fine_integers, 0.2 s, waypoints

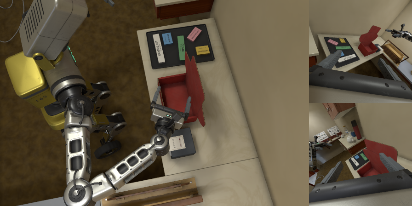R 385 -325 321, 66 71 -25, 70 -70 -12, 110. L 410 215 282, 39 -87 -31, -85 -47 25, 110. Base. Camera 178 -582 1204, 14 28 -95, 89 -46 -1
38531,-32532,32060,-19995,-7190,-14582,11000,40962,21477,28234,18701,-8821,11374,11000,0,0,0

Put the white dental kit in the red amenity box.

38548,-32592,32035,-19997,-7192,-14573,11000,40974,21479,28230,18705,-8814,11380,11000,1061,-103,-1173
